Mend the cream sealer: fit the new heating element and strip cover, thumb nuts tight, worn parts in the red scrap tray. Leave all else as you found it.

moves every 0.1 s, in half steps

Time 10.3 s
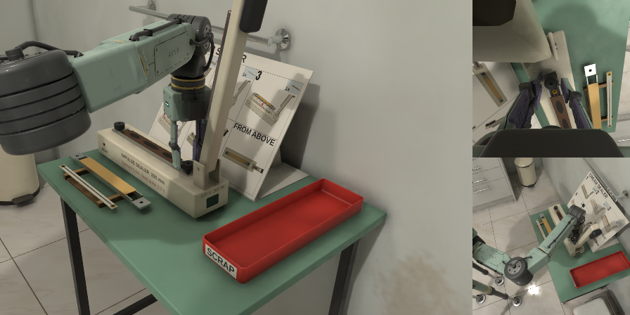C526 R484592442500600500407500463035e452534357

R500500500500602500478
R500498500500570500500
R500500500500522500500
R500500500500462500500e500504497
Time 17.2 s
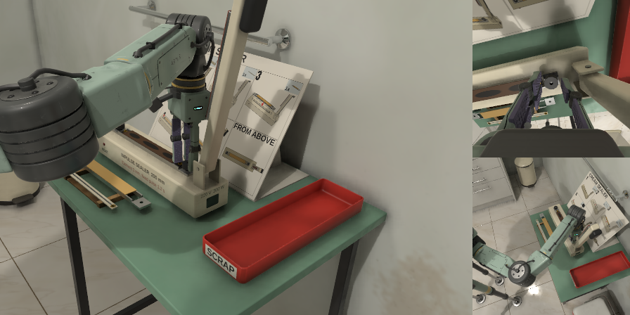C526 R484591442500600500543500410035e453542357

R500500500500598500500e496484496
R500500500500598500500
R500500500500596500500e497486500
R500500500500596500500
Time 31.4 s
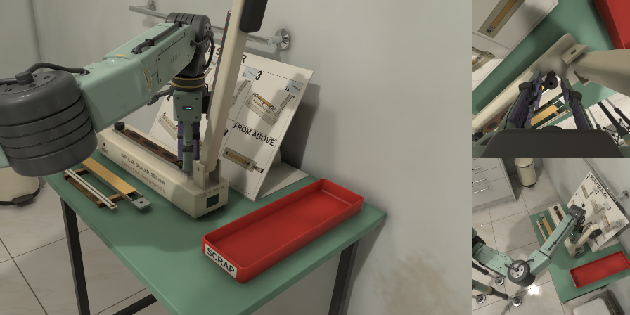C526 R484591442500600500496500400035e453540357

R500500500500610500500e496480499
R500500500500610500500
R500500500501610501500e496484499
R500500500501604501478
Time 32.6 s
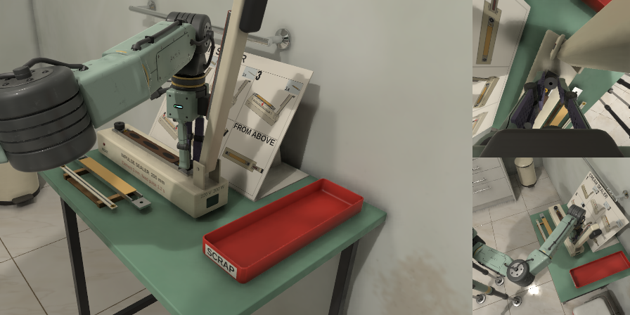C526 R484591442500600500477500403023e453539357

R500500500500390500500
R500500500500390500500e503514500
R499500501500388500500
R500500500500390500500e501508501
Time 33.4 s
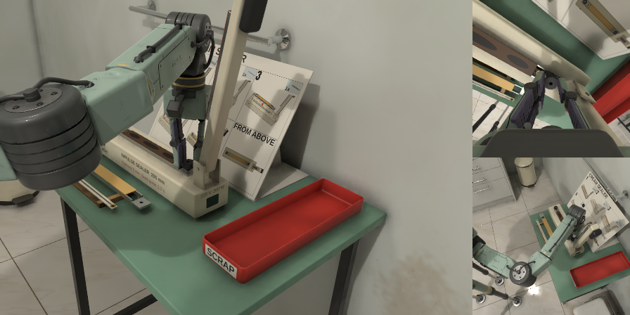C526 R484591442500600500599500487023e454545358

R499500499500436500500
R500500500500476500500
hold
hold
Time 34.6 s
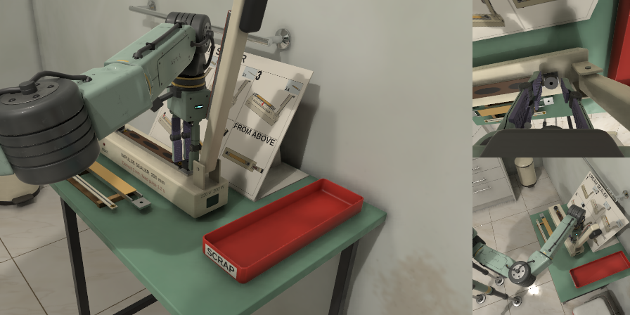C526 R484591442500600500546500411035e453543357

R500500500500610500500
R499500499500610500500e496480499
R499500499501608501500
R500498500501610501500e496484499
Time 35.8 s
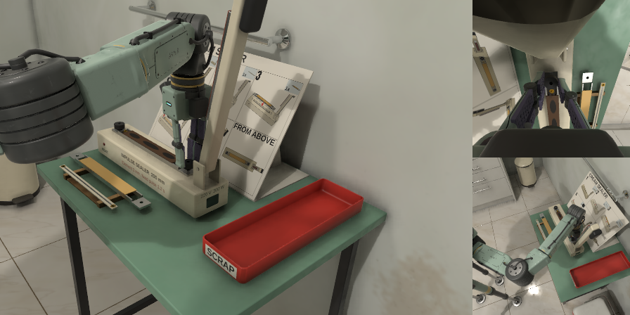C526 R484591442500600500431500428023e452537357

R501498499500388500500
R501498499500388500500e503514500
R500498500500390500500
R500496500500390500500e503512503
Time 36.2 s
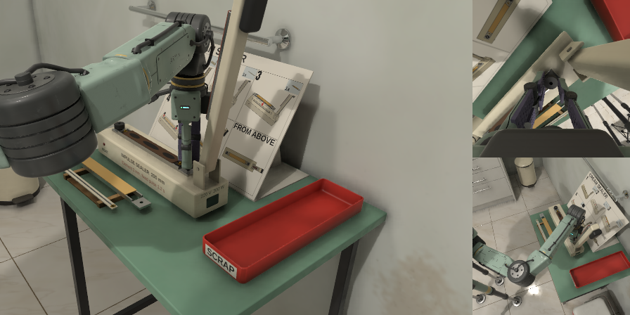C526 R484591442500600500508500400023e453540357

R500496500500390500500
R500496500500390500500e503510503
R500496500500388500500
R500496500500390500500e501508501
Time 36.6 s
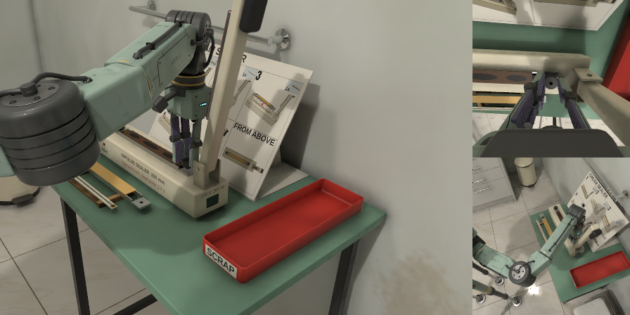C526 R484590442500600500580500439023e454543358

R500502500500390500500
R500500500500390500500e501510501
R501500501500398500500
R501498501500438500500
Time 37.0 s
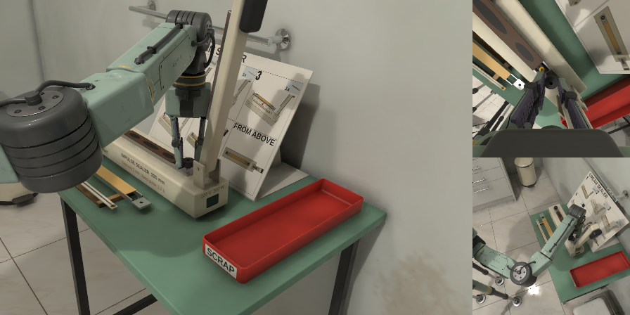C526 R484590442500600500599500511023e454545358

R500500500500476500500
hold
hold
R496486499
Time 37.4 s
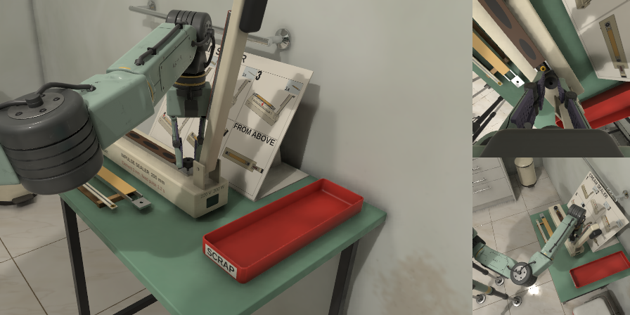C526 R484590442500600500599500515023e454546358

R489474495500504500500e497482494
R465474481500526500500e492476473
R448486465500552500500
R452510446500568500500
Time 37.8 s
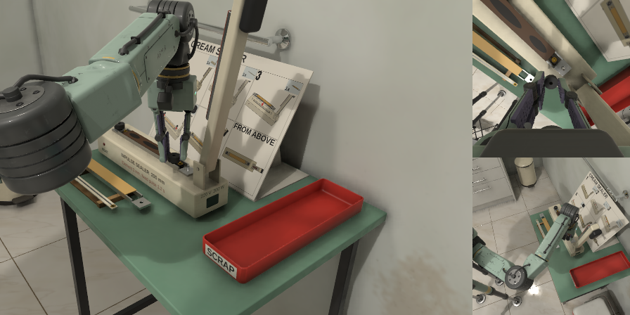C526 R476586436501600501599499489024e453542352

R468530429499576501500e482508423
R493550417500584503500e478514419
R511558412500590503500e473522417
R511560409500592503500e468522418
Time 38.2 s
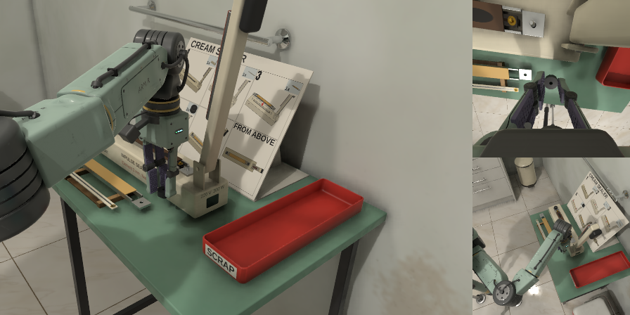C526 R475597418500600500572500431023e448546335

R502554414500586500500e464516422
R491546431500566500500
R486538454499542501500
R491534475499522501500
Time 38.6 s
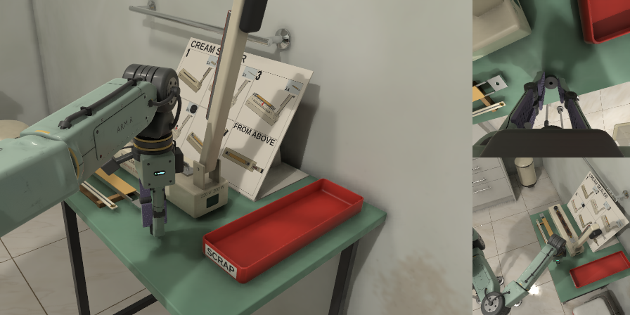C526 R473606405500600500536500407023e441550321

R497526492500506500512
R500514500
hold
hold
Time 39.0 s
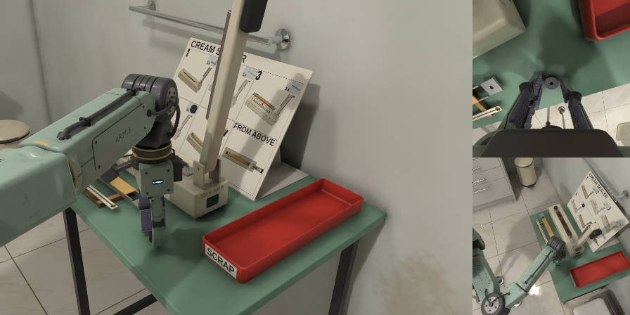C526 R473609404500600500535500406035e440552320

R500500500
hold
hold
R499484504500504500500
R493470513500510500500
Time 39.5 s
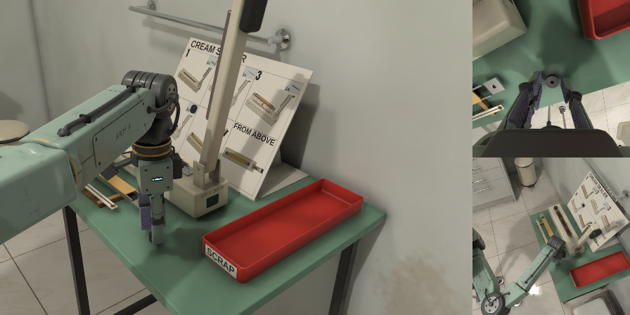C526 R473608405500600500534500406035e441551320

R483462536500520500500e512470525
R469464559499532501500
R457464581500540500500
R452466589500544500500
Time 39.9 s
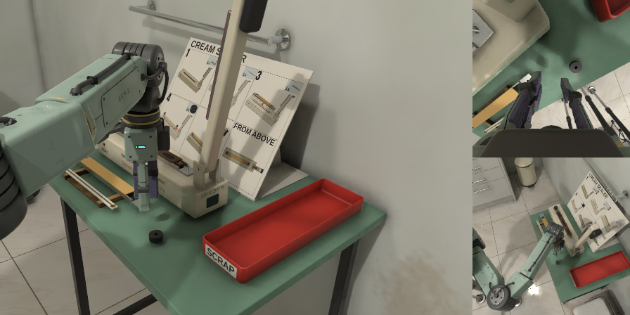C526 R466600417500600500513500401035e445545329

R452470589500544500500e526464577
R452470592500544500500e522460581
R452472592501544501500
R455474592501544501500
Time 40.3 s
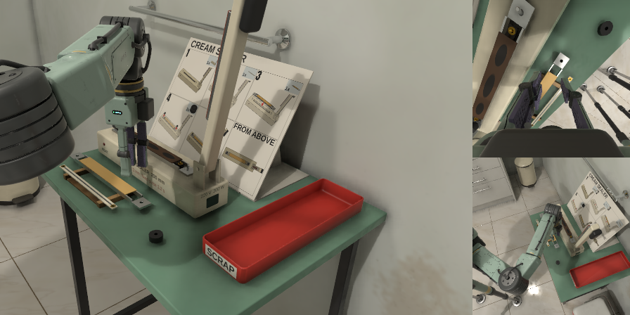C526 R454592439500600500475500403035e450537347

R455474592500544500500
R456476593501544499500e503468590
R458478595503544500500e497470591
R459478599501544501500e493474598
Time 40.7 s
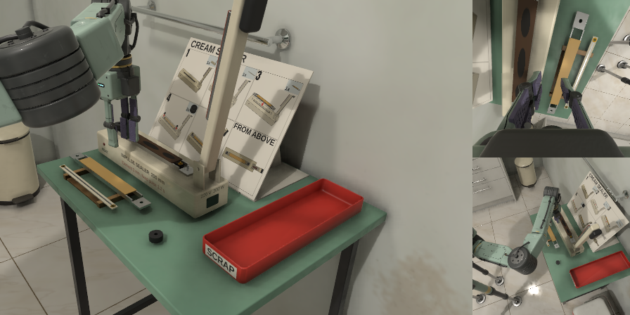C526 R445587461500600500444500417035e451531368

R463480597500544500500
R466482597501544499500
R471486599503542500500
R476492593503538500500
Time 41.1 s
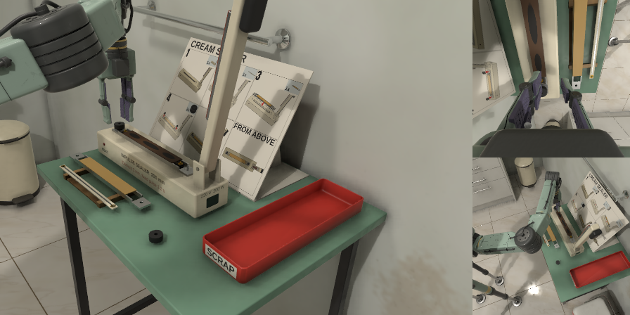C526 R438583482499600500421499439035e448527390

R485500574501528499500e477496569
R494506547501514499500
R501504523
hold
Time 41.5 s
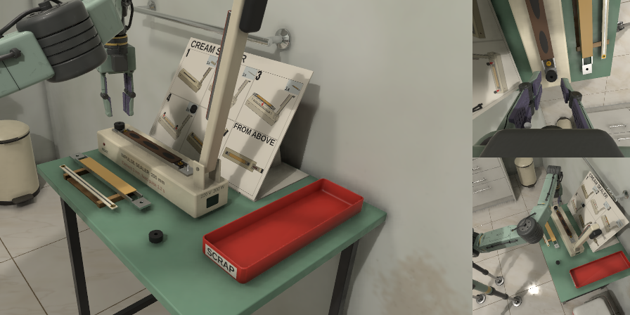C526 R436584491500600500415500447035e444527401

R500500500
R500500500
hold
R501502499500504500500
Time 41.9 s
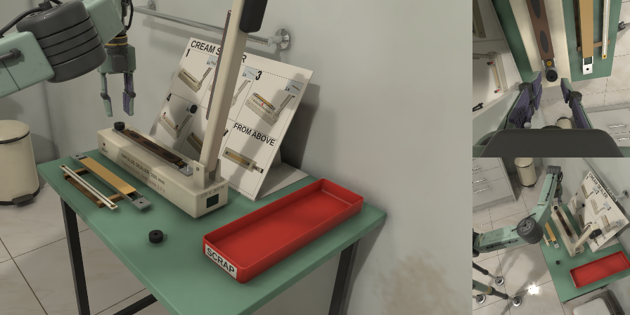C526 R436584491500600500415500448035e444527401

R500504500500508500500
R500506500500512500500
R500508500500514500500
R499510499500514500500
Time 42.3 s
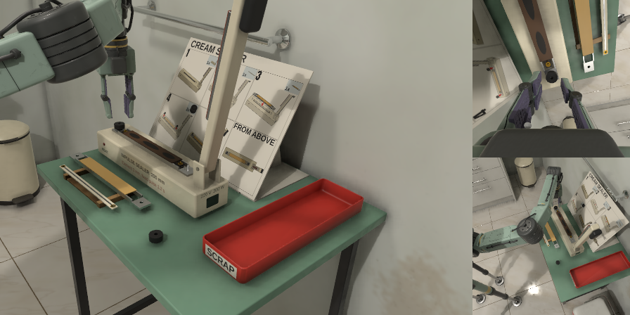C526 R436586491500600500410500456035e444528401

R499514499500512500500
R500520500
R500524500
R500522500
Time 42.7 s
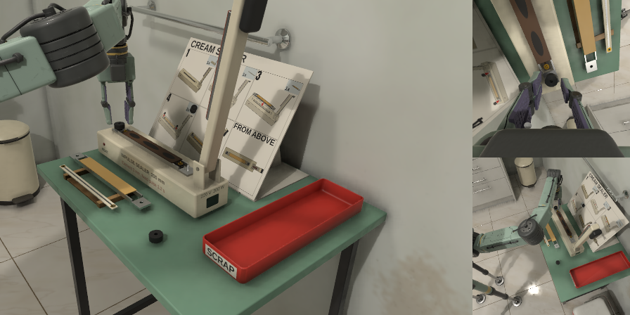C526 R436590491500600500409500459035e445529401

R500516500500502500478
R500508500500504500500
R500502500500500500500e499494499
R500500500500460500500e501502499
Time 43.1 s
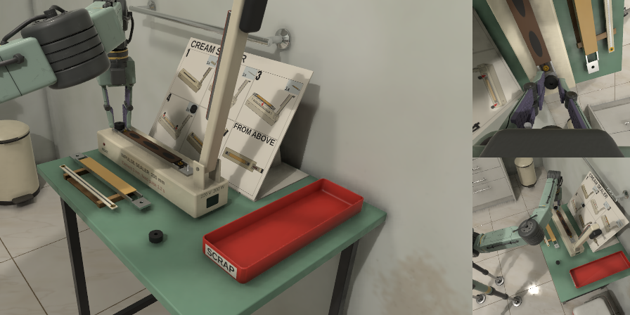C526 R436592491500600500408500460024e445530401

R500500500500414500500
R500500500500396500500e506518500
R500500500500390500500
R500500500500388500500e506518500
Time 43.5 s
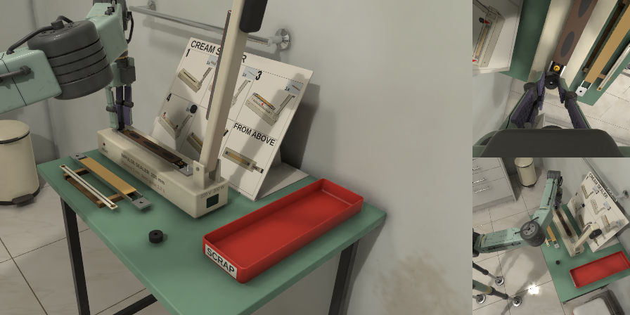C526 R436592491500600500467500406023e446534401

R500500500500392500500
R501500499500390500500e504516501
R503500500500390500500
R503500500500390500500e504518498
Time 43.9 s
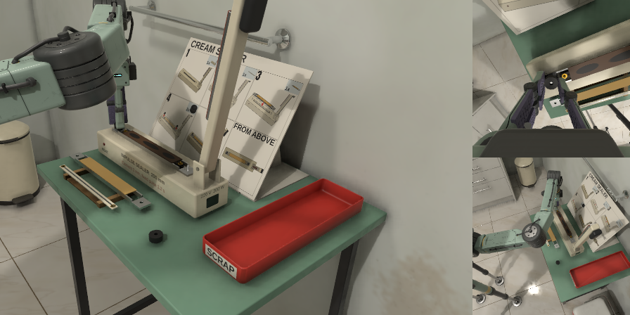C526 R436592491500600500547500412023e447538402

R503500500500392500500
R501500501500390500500e502512504
R501500501500392500500
R501500501500390500500e501510501
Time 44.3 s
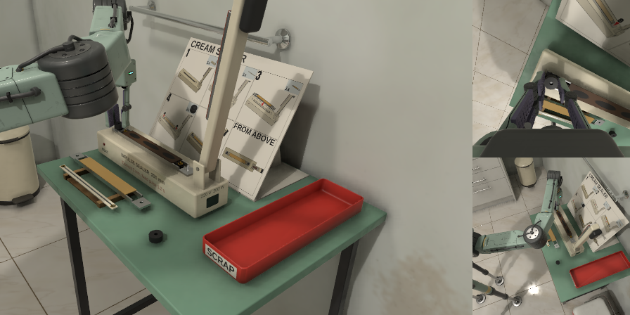C526 R436592491500600500597500476023e448541402

R503500500500394500500
R503500500500392500500e501510501
R501500501500390500500
R501500501500392500500e501510501
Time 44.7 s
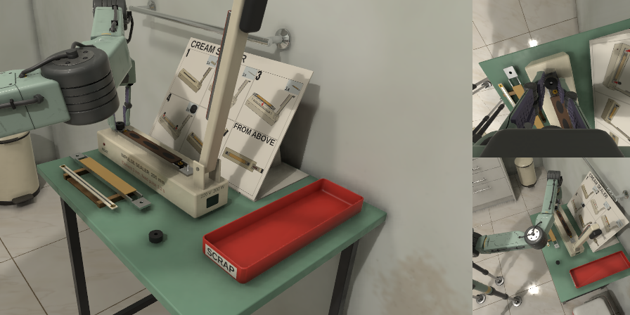C526 R436592491500600500584500555023e448544402

R501500501500390500500
R501500501500390500500e500508503
R501500501500390500500
R501500501500390500500e500508503
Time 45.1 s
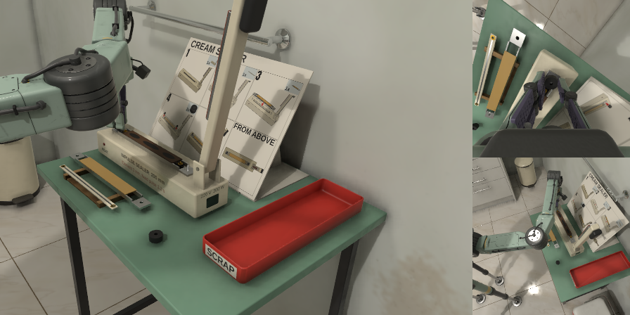C526 R436592491500600500526500597023e448546403

R501500501500392500500
R501500501500390500500e500504500
R501500501500392500500
R501500501501392499500e500504503
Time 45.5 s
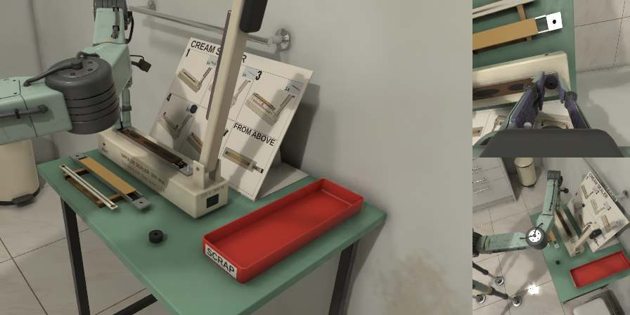C526 R436591491500600500446500584023e448548403

R501500501501394499500
R501500501500392500500e500504500
R501500501500400500512
R500500500500436500500
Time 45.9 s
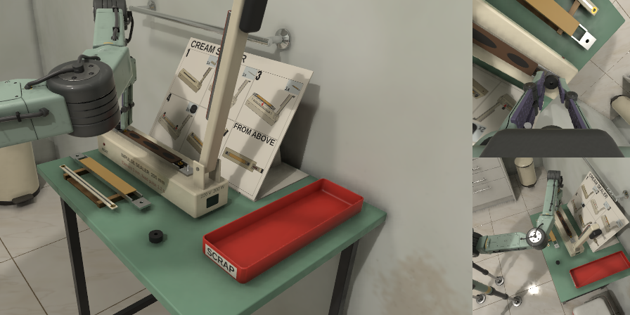C526 R436591491500600500401500515027e448549404

R500500500500476500500
hold
hold
hold
R500500500500542500500e500492497
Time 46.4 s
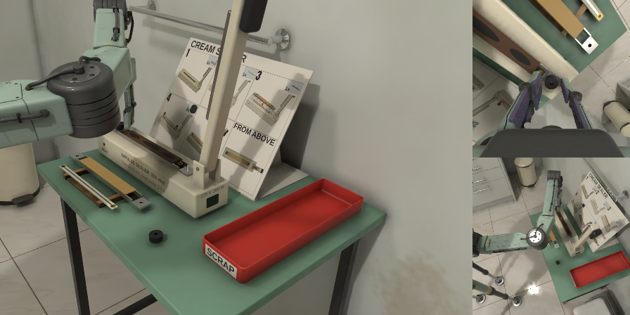C526 R436591491500600500401500510035e449549404

R500500500500586500500
R500498500500602500500e500494497
R499500501500608500500
R500500500500610500500e500492497
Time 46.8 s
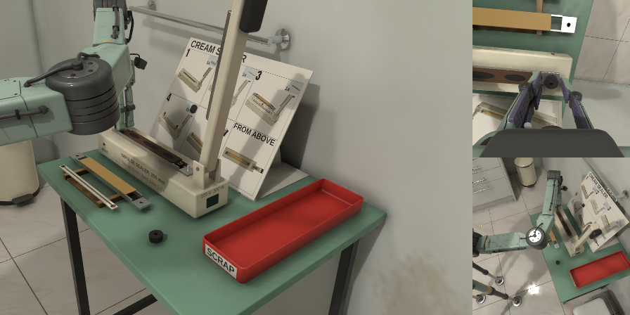C526 R436591491500600500432500573035e448548404

R500500500500610500500
R501500501500610500500e500490494
R501500501500612500500
R500500500500610500500e500492497
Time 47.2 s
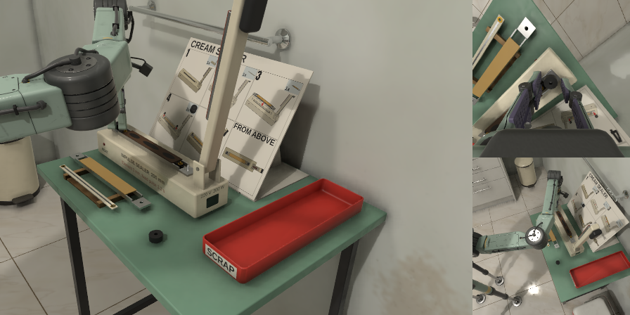C526 R436591491500600500510500600035e448546403

R500500500500608500500
R500500500500610500500e499486499
R500500500500612500500
R501498499500612500500
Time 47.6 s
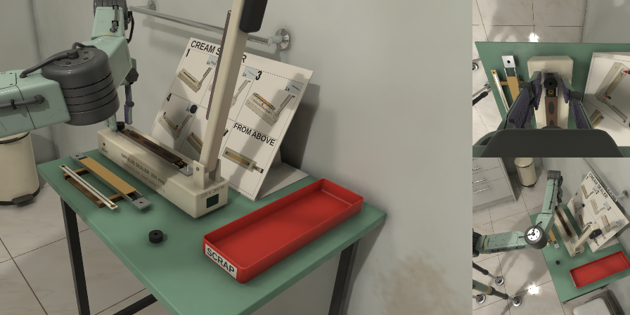C526 R436591491500600500580500559035e448544403

R501500499500608500500e500490494
R500500500500608500500
R500500500500608500500e498486496
R500500500500610500500
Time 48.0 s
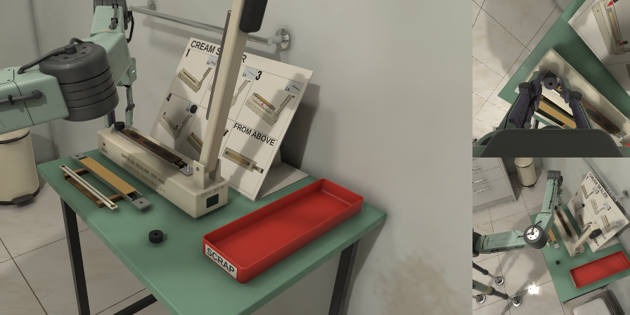C526 R436591491500600500598500481035e448542402

R500500500500610500500e497484497
R499500499500610500500
R499500499500610500500e497484497
R500500500501610501500
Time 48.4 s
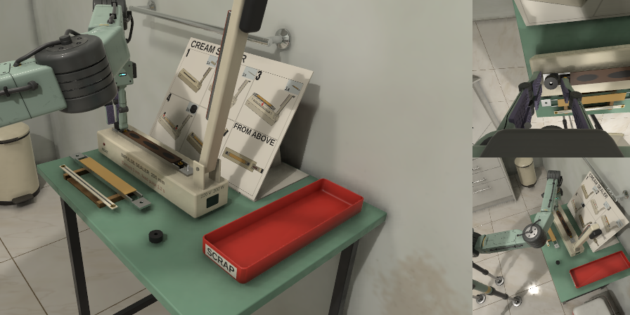C526 R436591491500600500553500415035e447538402

R500500500501612501500e497482497
R500500500500612500500
R500498500500610500500e494480500
R500500500500610500500
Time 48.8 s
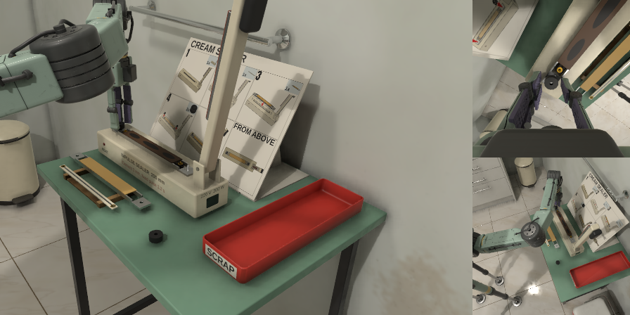C526 R436591491500600500470500405035e446534401

R500500500500602500477e496484499
R500500500501566501500
R500500500500522500500
R500500500500462500500
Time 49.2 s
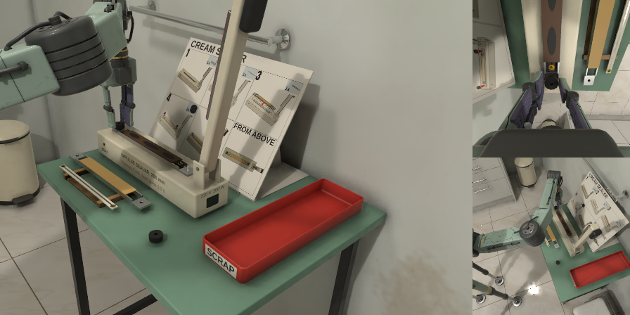C526 R436591491500600500428500430024e446532401

R501500501500414500500e503512500
R501500501500394500500
R501500501500390500500e504516501
R501500501500388500500
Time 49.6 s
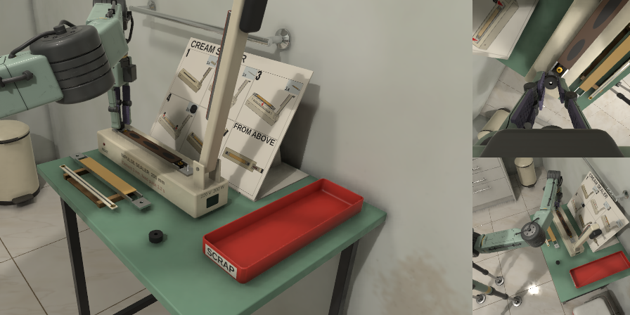C526 R436591491500600500493500400023e447536401

R501500501500388500500e503514503
R501500501500390500500
R501500501500390500500
R501500501500390500500e503514500
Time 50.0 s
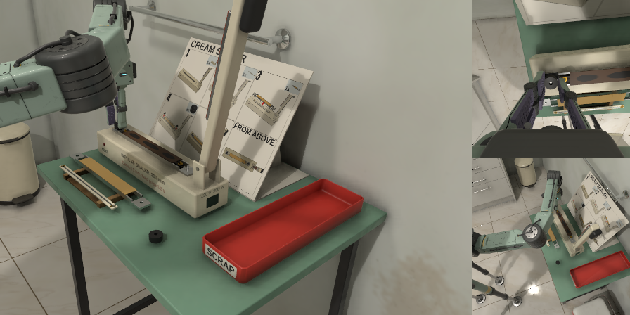C526 R436591491500600500562500421023e448540402

R501500501501390501500
R501500501500388500500e501512501
R501500501500388500500
R501500501500392500500e501510501
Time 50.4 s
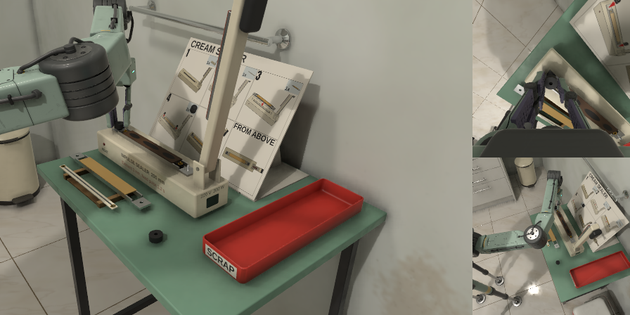C526 R436591491500600500600500504023e448543402

R501500501500390500500
R500500500500390500500e501508501
R500500500500390500500
R500500500500392500500e500508503
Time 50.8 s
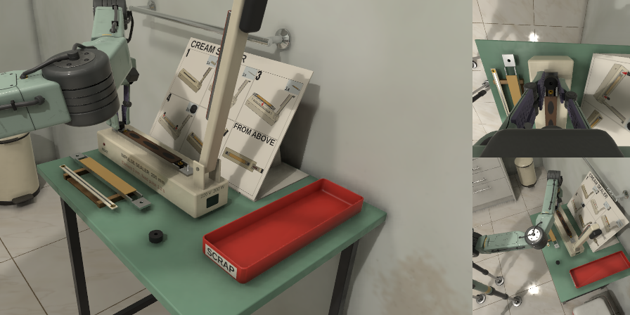C526 R436591491500600500572500569023e448545403

R500500500500390500500
R500500500500388500500e500506503
R500498500500390500500
R500500500500390500500e500506503
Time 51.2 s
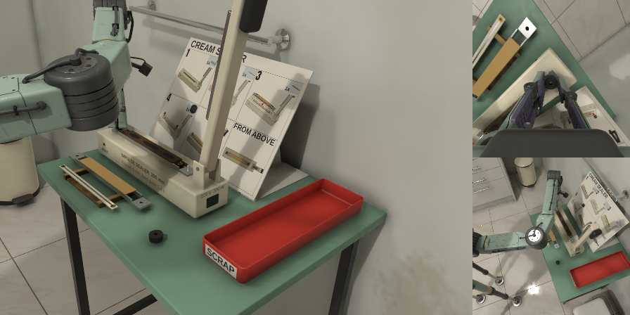C526 R436591491500600500487500599023e448547403

R500500500500388500500
R500500500500390500500e500506503
R501500499500390500500
R501500499500388500500e500504503
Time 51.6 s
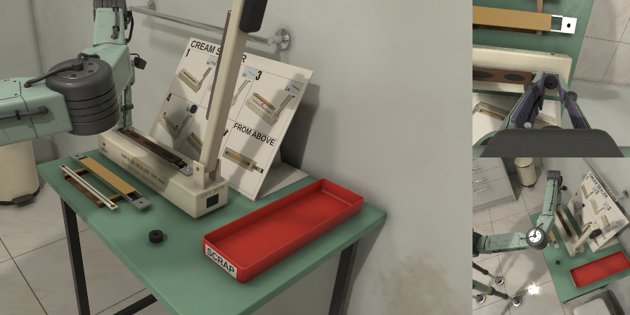C526 R436591491500600500417500556023e449548403

R503498500500398500512
R503500500500436500500
hold
hold
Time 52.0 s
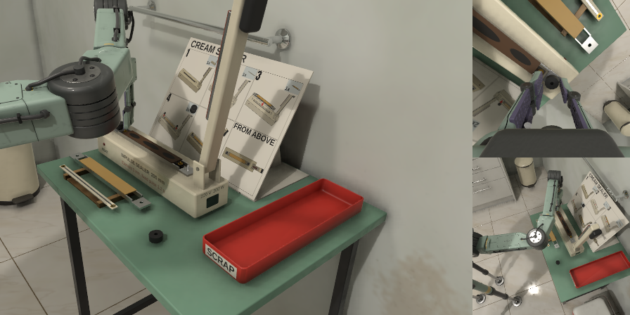C526 R436591491500600500401500510035e449549404

hold
hold
R499500501500542500500e500494497
R499500501500584500500
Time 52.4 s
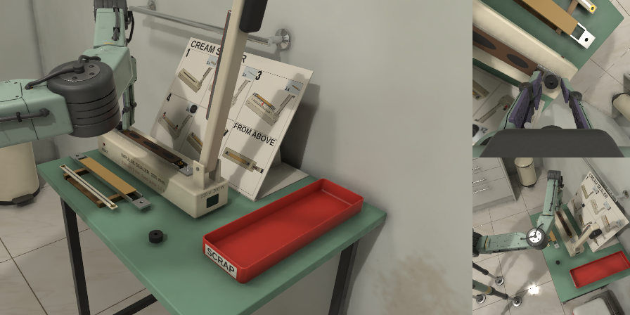C526 R436591491500600500405500532035e448549404

R500498500500602500500e500492497
R500500500500606500500
R500500500500608500500e500492497
R500500500500608500500
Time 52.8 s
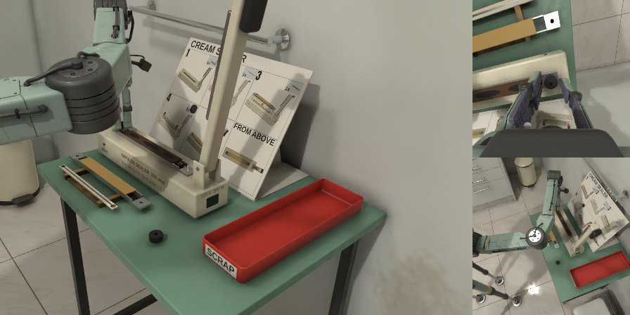C526 R436591491500600500458500591035e448548403

R500500500500610500500e500492497
R500500500500612500500
R500500500500612500500e499486499
R500500500500608500500
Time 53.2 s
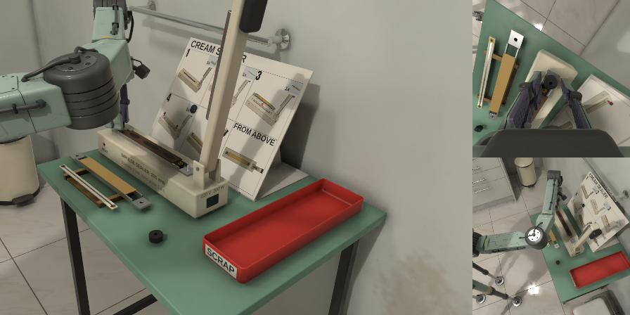C526 R436591491500600500530500595035e448546403

R500498500500608500500
R500500500500608500500e499488499
R500500500500610500500
R501500499500610500500e499488499
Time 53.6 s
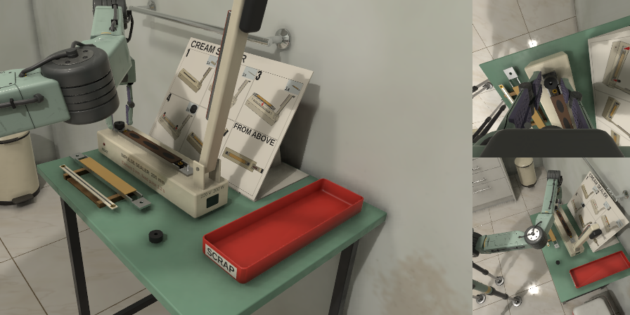C526 R436591491500600500595500533035e448543403

R500500500501612501500
R500500500501610501500e500488494
R500500500499610501500
R501500499499612501500e497484500
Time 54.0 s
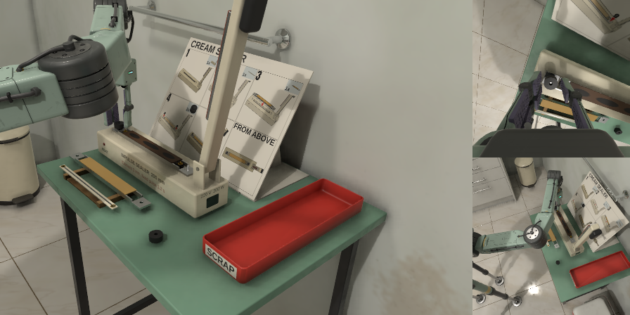C526 R436591491500600500592500460035e448541402

R500500500500608500500
R500500500500610500500e497484497
R500500500500610500500
R500500500500610500500e496482499
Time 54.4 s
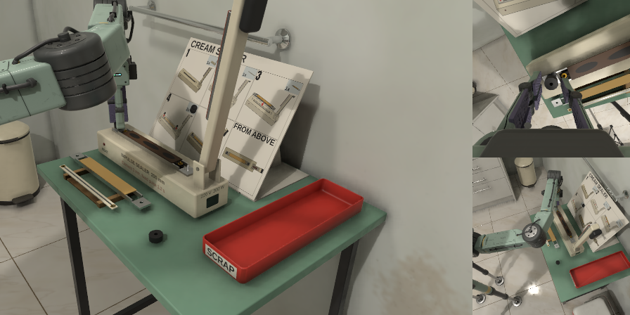C526 R436591491500600500523500403035e447538402

R499500499500612500500
R499498499500608500500e496482499
R500500500500610500500
R501500501500604500478e496482496
